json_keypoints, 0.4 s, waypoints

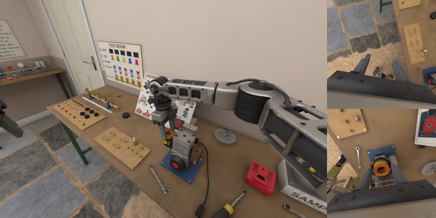R 516 -97 159, -14 -16 -98, 72 -69 1, 53. L 410 361 313, 28 11 -95, 32 -95 -1, 62. Base. Camera 128 -14 543, 82 -13 -55, -16 -99 0
{"right": {"points": [532.7, -78.7, 276.5, 489.4, -72.0, 158.9, 542.1, -122.6, 159.4]}, "left": {"points": [376.4, 348.0, 427.4, 422.7, 322.2, 312.2, 396.6, 399.8, 313.4]}, "base": [0.0, 0.0, 0.000]}

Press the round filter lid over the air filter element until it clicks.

{"right": {"points": [523.2, -97.5, 320.2, 482.9, -90.9, 201.6, 535.3, -142.0, 203.5]}, "left": {"points": [376.3, 348.2, 427.3, 422.6, 322.4, 312.2, 396.5, 399.9, 313.4]}}
